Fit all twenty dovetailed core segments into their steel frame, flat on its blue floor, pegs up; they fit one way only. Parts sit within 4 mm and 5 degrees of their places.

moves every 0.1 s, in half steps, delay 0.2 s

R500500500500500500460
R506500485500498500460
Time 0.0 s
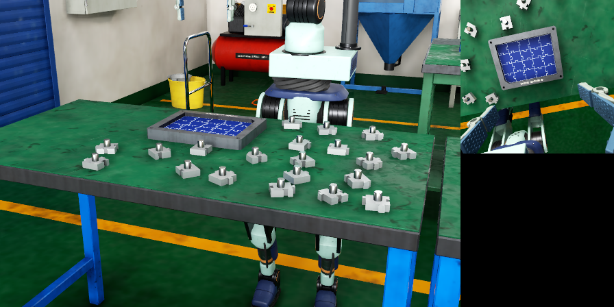C519 R478541659500600500405500531138e547448708

R517500464500494500460
R530500434500490500460
R540500410500486500460
R545500397500482500460
R547502392500480500460
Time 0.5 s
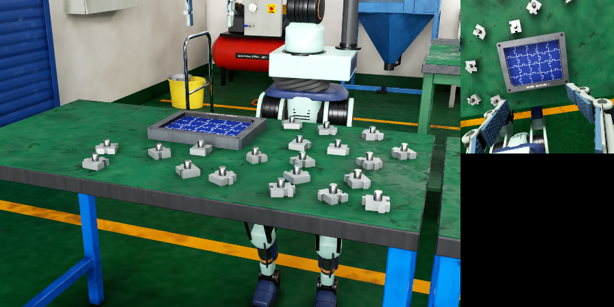C519 R483541649500600500403500526099e547448705

R547502392500480500460
R547500392498478499500
R546506393498476499500
R546518393497476501500
R546534398497476501500
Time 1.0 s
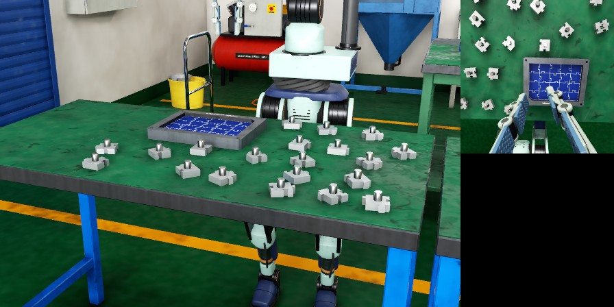C519 R496541619500600501400500506038e545453690

R543550405498476499500
R534568416498476499500
R531586428497476501500
R526598441497478501500
R519606456497478501500
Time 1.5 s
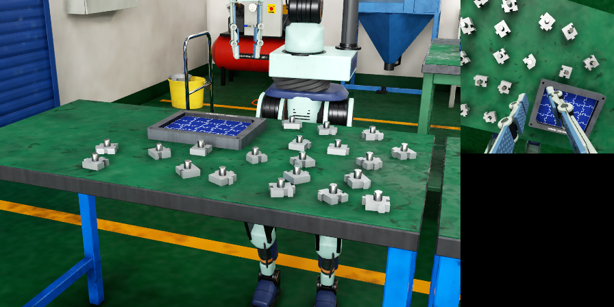C519 R507555593500600501401501483038e544463671

R510612467497478501500
R508616477498478499500
R506612485498480499500
R503606490497484501500
R502592496497488501500
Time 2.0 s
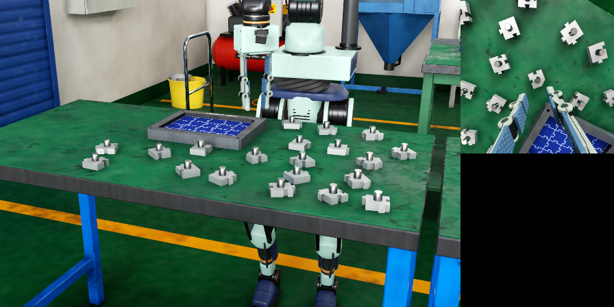C519 R512585583501600501407501463038e541476657

R498572499497490501500e499530477
R497542501e500518487
R500516500
hold
R500500500500498500500
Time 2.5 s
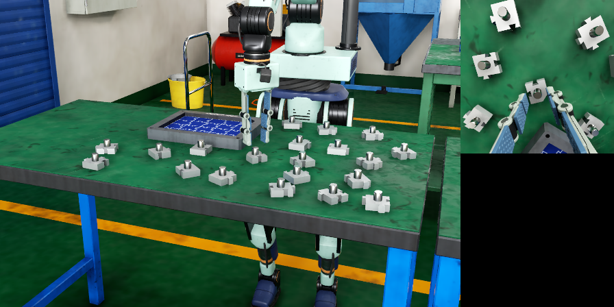C519 R512604582500600500411500454038e539485650

hold
hold
R501508503
R503520504500500500496
R503530504
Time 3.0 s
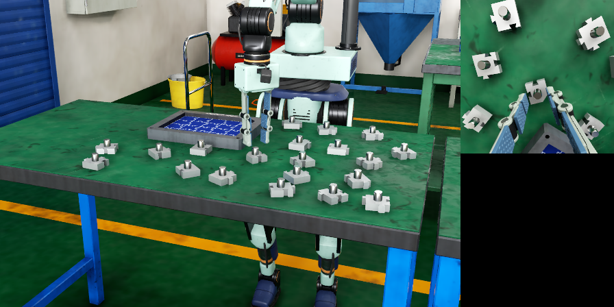C519 R512604582500600500411500454038e539485650

R502532501
R500528500
R500518500
R498508499
R500508500
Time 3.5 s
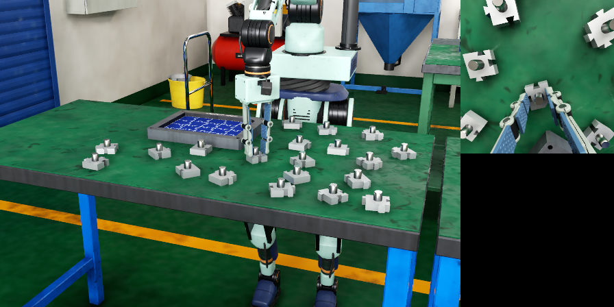C519 R513611582500600500411500454034e538488648

R500508500500500500490
R500508500500500500490
R500508500500500500490
R498508499500500500490
R498506499500500500490
R498506499500500500490
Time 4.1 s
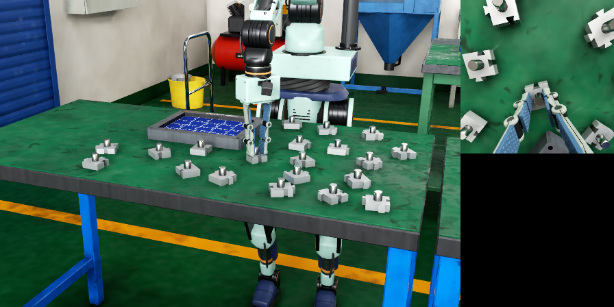C519 R513612582500600500411500454024e538488647

R498508499500500500490
R500508500500500500491
R498508499500500500491
R498508499500500500491
hold
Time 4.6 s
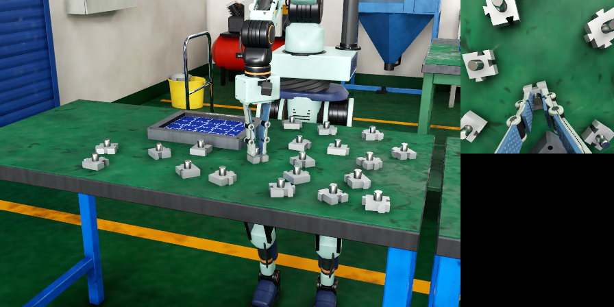C519 R513611582500600500411500454017e538489647

hold
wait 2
R500484500500506500500
R498462504500516500500
R498436517500536500500
R499430538500556500500
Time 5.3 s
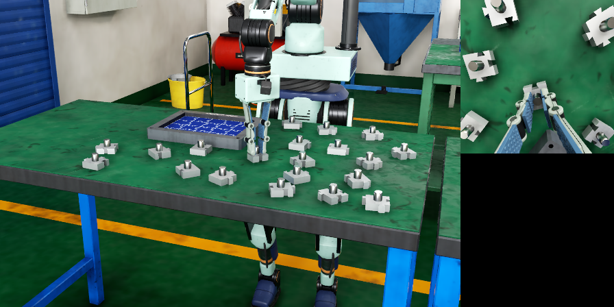C519 R513610582500600500410500457017e539488648

R496442552500568500500
R495462563501570498500
R494480567503570499500
R496488568503570499500
R495494565500568500500
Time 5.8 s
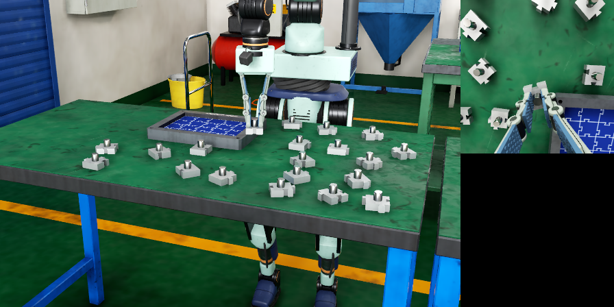C519 R511596595500600499401500513017e544475657

R494498564500570500500
R493498566503570499500
R495498565503570499500e524482519
R495498565500570500500e524482519
R495500565500570500500
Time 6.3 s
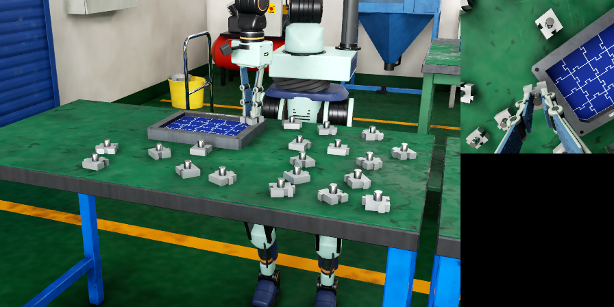C519 R510595613500600500430500572017e549466665

R494498567501570498500
R494498569503568499500
R494498571502568501500
R495502574500568500500
R493508573501564498500
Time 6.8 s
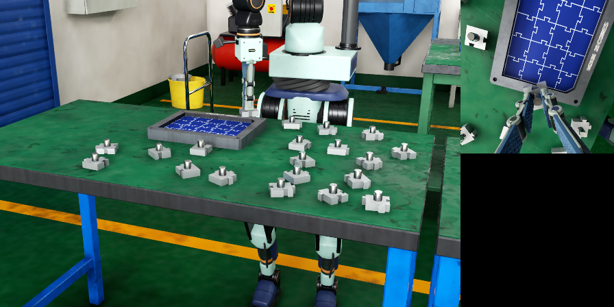C519 R508595632500600500490500599017e554461671

R495516563501556498500
R497526537502534501500
R498528512
R500520500
R500510500
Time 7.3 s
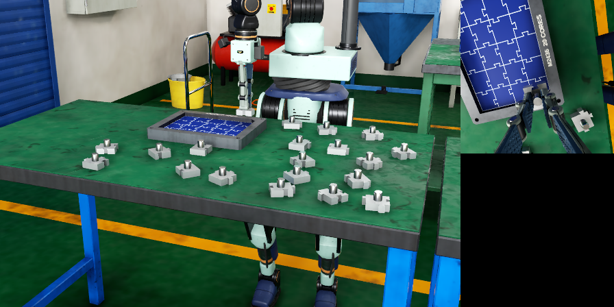C519 R507599647500600500537500593017e554459675

hold
R502500501
hold
hold
hold
R499502502501500498500
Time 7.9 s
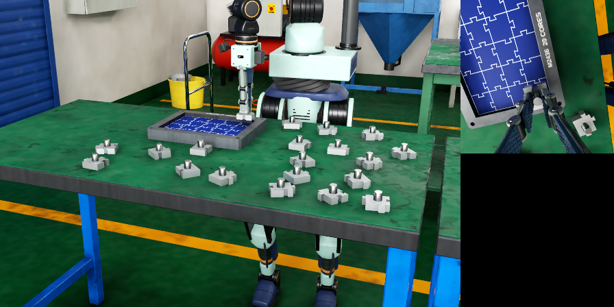C519 R507602647500600500536500593017e553461673

R498506504
R498510504501500498500
R498510504
R499508502
R502508501
R504510502
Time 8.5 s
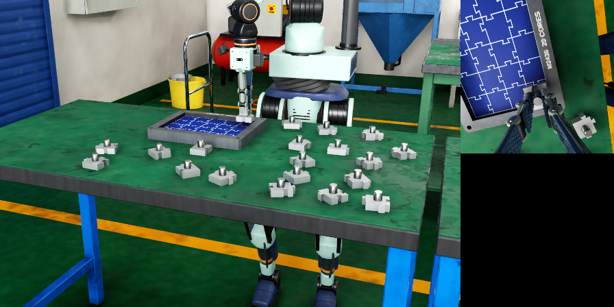C519 R507604648501600501536499593017e551462671

R505510503
R505508503
R504506500
R504504500
hold
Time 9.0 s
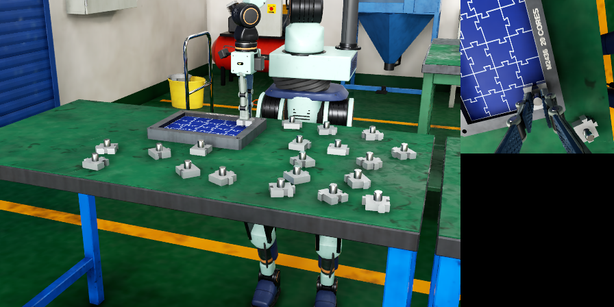C519 R508606648500600500536499593017e551463670

hold
R500498500500500500500
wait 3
R500500500500500500511
hold
hold
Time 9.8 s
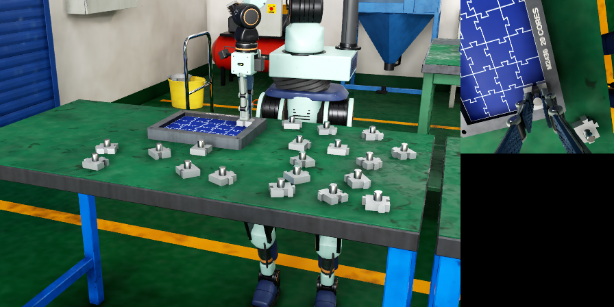C519 R508607648500600500536500593017e551463669

hold
R502496501
R504484502499500497500
R504472500
R502464501
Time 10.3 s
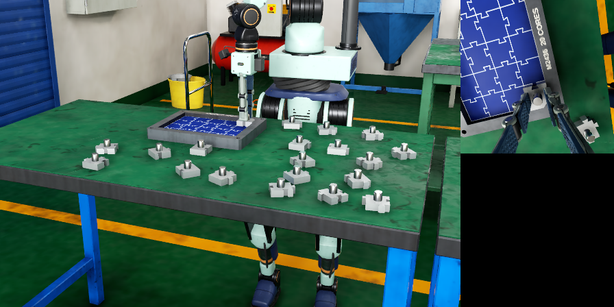C519 R508606648500600501536500593028e551463670

R502464501
R500478500
R498494499
hold
hold
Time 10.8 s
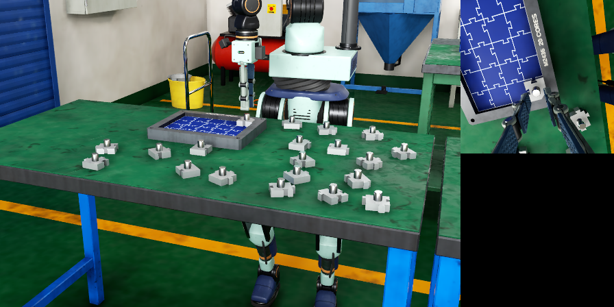C519 R509598648501600500536500593028e554459676

hold
B502496499
B505490498
B508484496
B510479495
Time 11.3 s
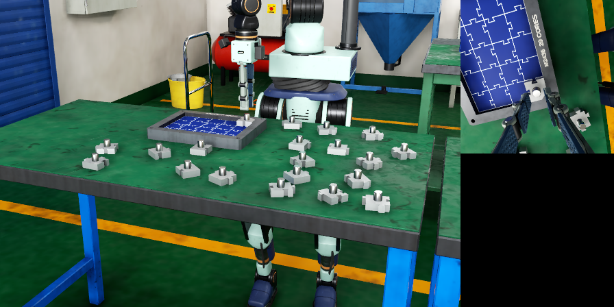C519 R508598648501600500537500593028e553459675

B512475494
B514471494
B515468493
B516465492
B517465492
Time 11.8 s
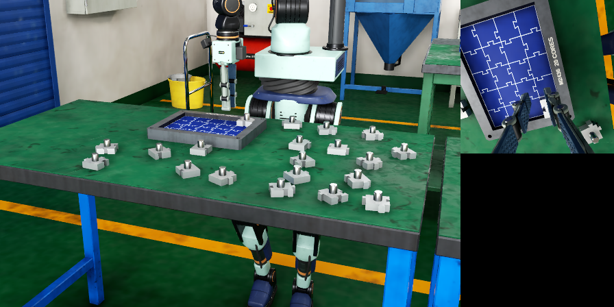C519 R493599648501600500538500592028e539459674

B517465492
B516466492
B515469493
B514472494
B512476495
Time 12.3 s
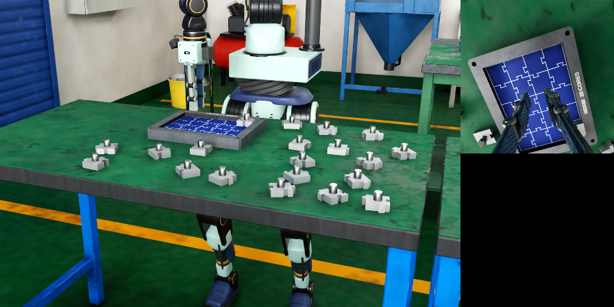C519 R469599647501600500541499591028e516459672

B509481496
B506486497
B504492498
hold
hold
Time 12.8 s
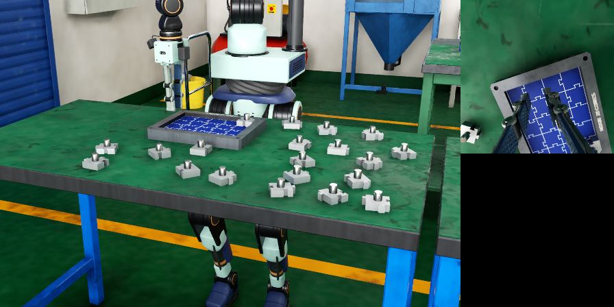C519 R454599647501600500543499590028e501459671

hold
hold
hold
hold
R508498480500498500509
R517496455500494500500
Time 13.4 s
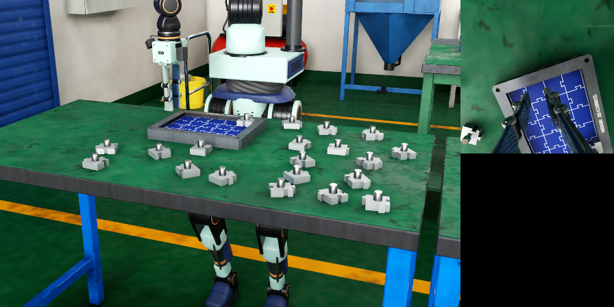C519 R453599647501600500543499590028e501459671

R529496427500488500500
R536498406500486500500
R541500395500484500500
R543500392500482500500
R541500391497482501500
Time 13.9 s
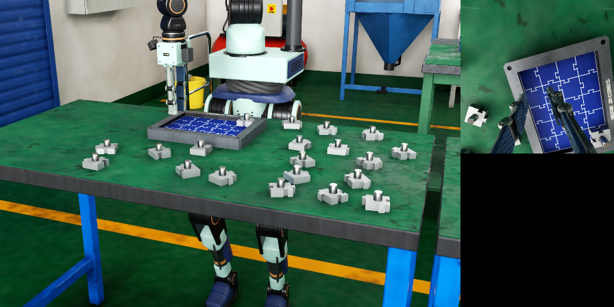C519 R459598632501600500536499593037e505462666

R541500391497480501500
R540500392498480499500
R543500392498480499500
R540500392497480501500
R540500392497478501500
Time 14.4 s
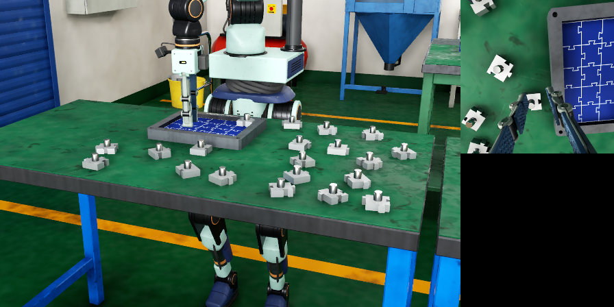C519 R469598605501600501520499598037e512471654

R540500392497480501500
R542500393498480499500
R542500393498480499500
R539502394497482501500
R536506401497486501500
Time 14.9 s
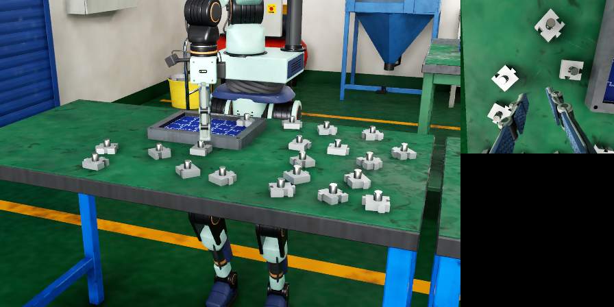C519 R482598572500600501499499600037e515486642

R531514415498488499500
R520524445496492498500
R508528472496494500500
R501518489
hold
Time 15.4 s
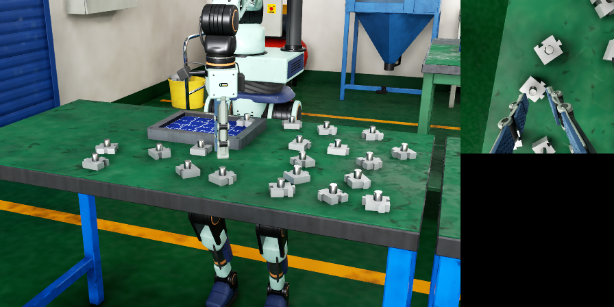C519 R491601549500600501486499599037e512508631

hold
hold
R499512497
R497526496500500500490
R497534496
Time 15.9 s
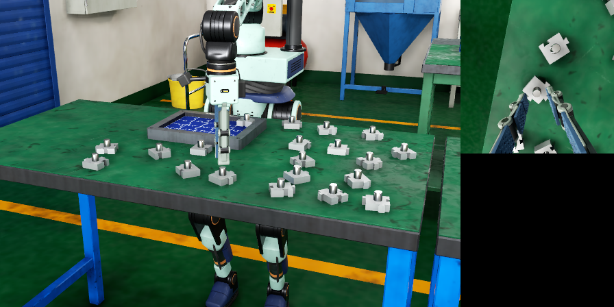C519 R491603548500600500485500599037e511509630

R499530497
R500524500
R500514500
hold
R500502500
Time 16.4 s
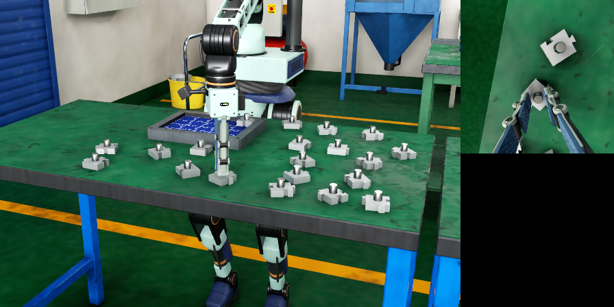C519 R491611547500600500485500599027e511514629

R500500500500500500473
hold
hold
hold
hold
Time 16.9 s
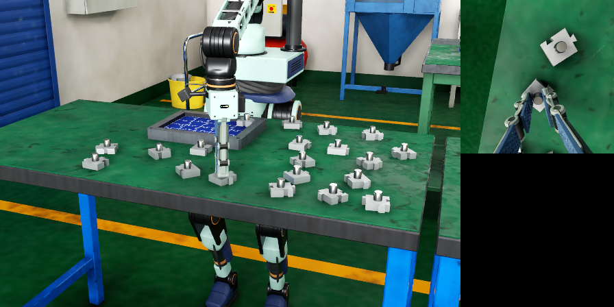C519 R491611547500600500485500599018e511515628

hold
hold
hold
R500476500500496500500
R499452506500490500500
R504426531498472499500e520422526
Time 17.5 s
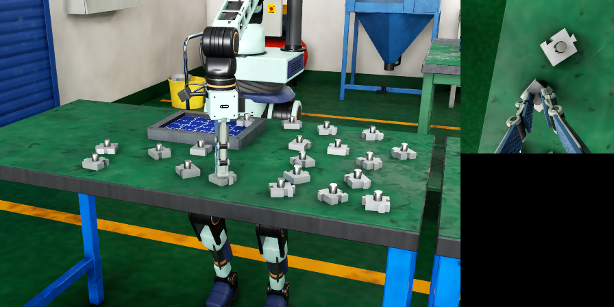C519 R491611547500600500485500599017e511515628

R509420561499452502500
R513436588499440502500
R516466608501434503500
R515488614502430501500
R517494610500430500500
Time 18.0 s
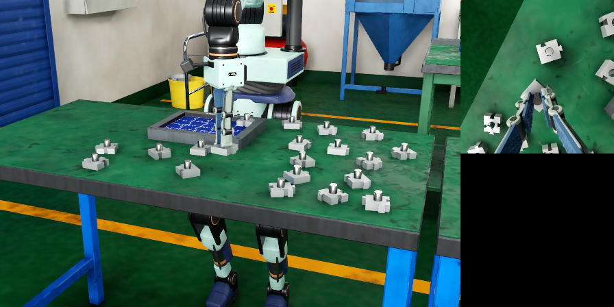C519 R492595559500600498453502588017e516492638

R514498607500430500500
R515498605500430500500
R515498605502430501500
R515498605502430501500
R514498607501430498500
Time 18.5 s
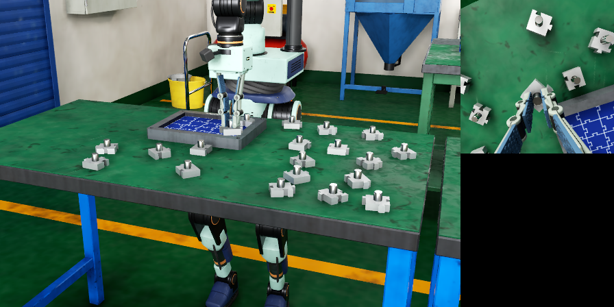C519 R497594589501600495408502540017e514468658

R515498609501432498500
R515498614501432498500
R517500615501434498500
R515506605501442498500
R512516585503454499500
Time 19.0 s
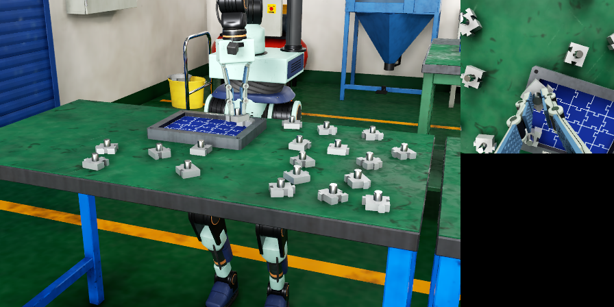C519 R501594619504600496403503475017e507456677

R506526548503474499500
R502528514
R500520500
R501510498
hold
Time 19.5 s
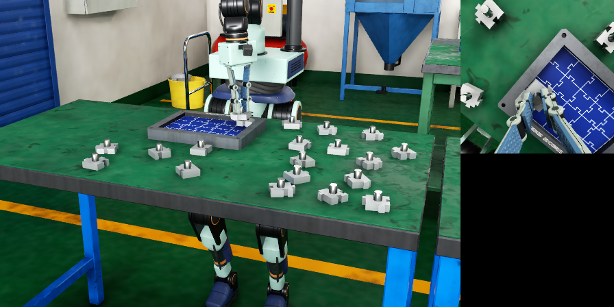C519 R504600638506600498418504443017e505453682

hold
hold
R500500500
R501504498500498500500
R501506498502498501500
R498506499
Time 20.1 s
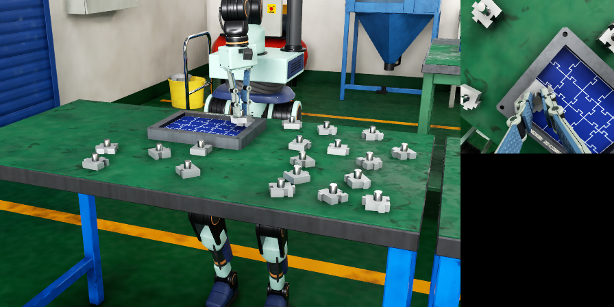C519 R504601637506600498417504444017e504454680

R499506502
R500502504
hold
R498498504
R498502504501500503500
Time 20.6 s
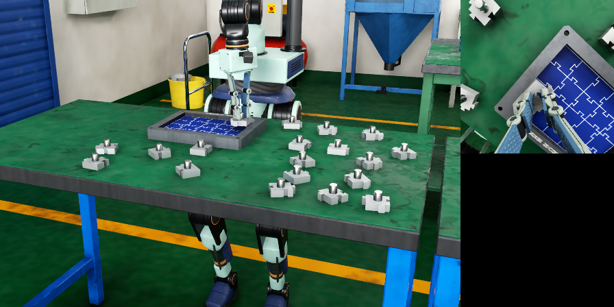C519 R504603637506600499418504443017e504455678

R499506502502500505500
R503508499503500508500
R503508499503500506500
R505508498502500505500
R505508498
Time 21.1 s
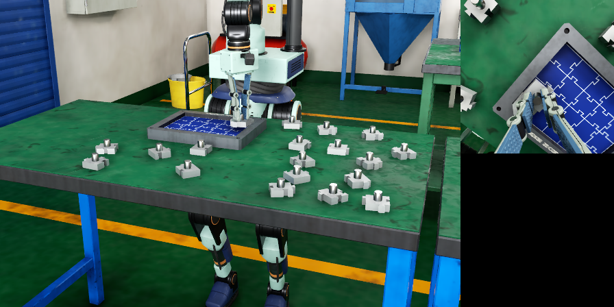C519 R504604638502600500418502443017e507456677

R504506500
R503504499
R503504499
hold
hold
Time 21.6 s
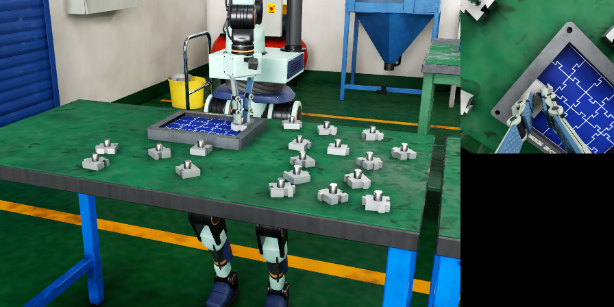C519 R504607638499600500418500443017e509457674

R500498500
hold
hold
hold
R500500500500500500511
hold
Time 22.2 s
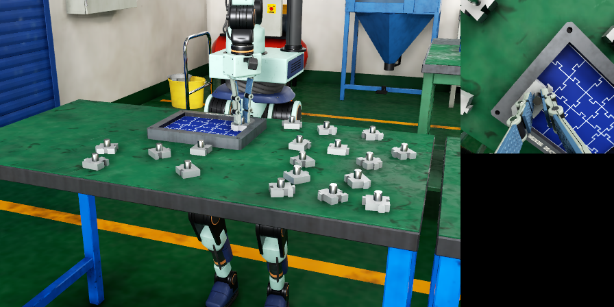C519 R504607638500600500418500443017e509457674

hold
hold
R500498500
R502482501
R501462498500500500509
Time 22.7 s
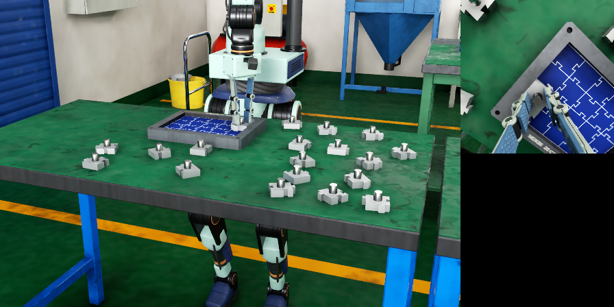C519 R504607638500600500418500443028e509457674

R474458475500498500500
R442468447
R421484432501496498500
R413494428500496500500
R409500428499496502500
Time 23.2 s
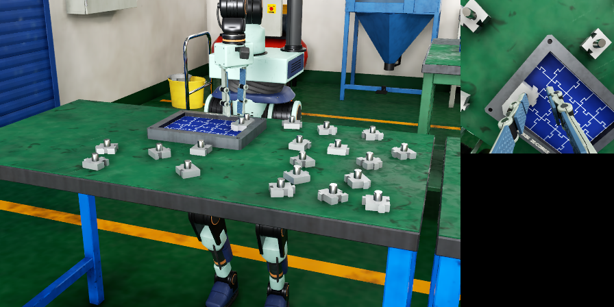C519 R496598630500600500418500442037e506455679

R407500427499494502500
R406500429
R405500430499496502500
R406500433497494501500
R404500432497494501500
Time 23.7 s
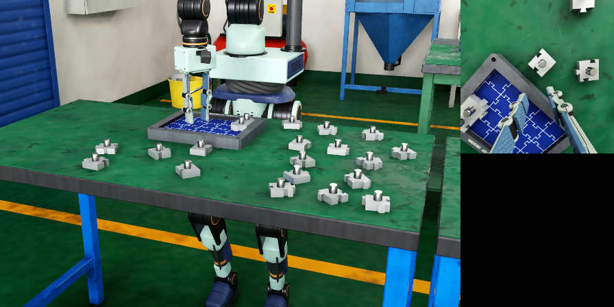C519 R471598610500600501421501439037e495463666

R404500434499494502500
R403500436e456554459
R402502438497496501500e454558463
R401500439497494501500
R399500438
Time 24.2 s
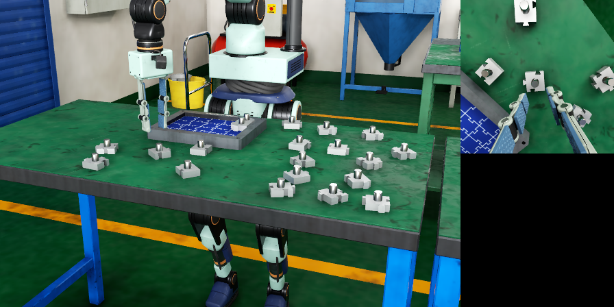C519 R444598592501600501424501435037e481476655

R402500438497496501500
R408506443497496501500
R419512451496496503500
R445522467
R473530482
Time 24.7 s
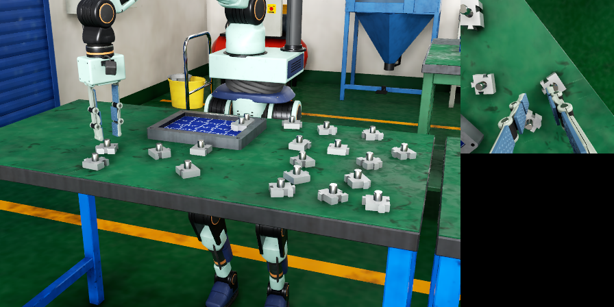C519 R418599576501600501427502431037e466500646

R491520491
hold
R501500498
hold
hold
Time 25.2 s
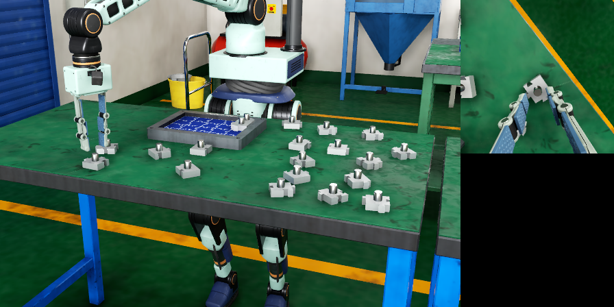C519 R413603573500600500428500431037e461513643

R501510498
R500524496500498500491
R500532496
R499532497
R500524500
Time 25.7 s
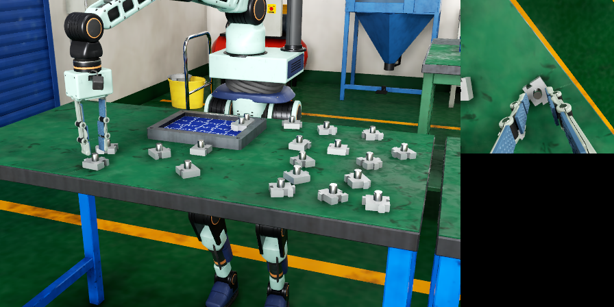C519 R413607572500600500428500430030e461515643

R500516500
hold
R500502500
R500502500500500500472
hold
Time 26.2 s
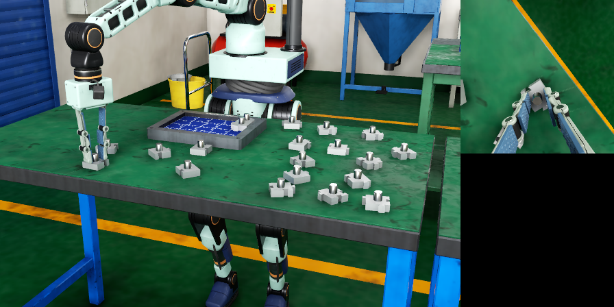C519 R413612572500600500428500430028e460518642

hold
hold
hold
hold
hold
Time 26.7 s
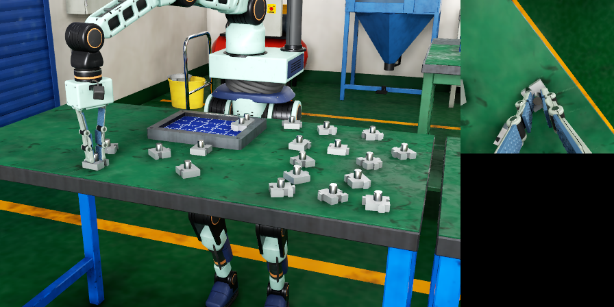C519 R413612572500600500428500430017e460518642

hold
R500484500
R501464503
R505438507
R511426514
R516436522
